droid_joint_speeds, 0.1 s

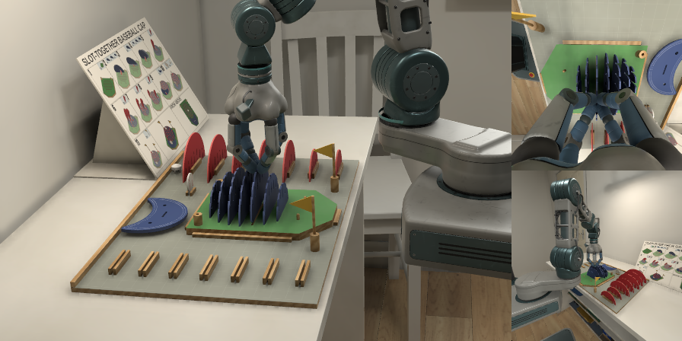R joints 25 -61 -1 127 5 53 66, 448 86 876, 3 -4 -100, 84 -54 4, 4, tips 0 -12 157, 12 0 157, 0 12 157, -12 0 156. Torso joints 504. Base. Camera -162 1407 1426, 39 -84 -36, -91 -41 -5

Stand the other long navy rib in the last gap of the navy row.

[0.00, 0.00, 0.02, 0.02, 0.00, -0.04, 0.00, 1.00, 0.000, 0.000, 0.000, 0.000, 0.000, 0.000, 0.000, 0.000, 0.000, 0.000, 0.000, 0.000, 0.000, 0.000, 0.000, 0.00]
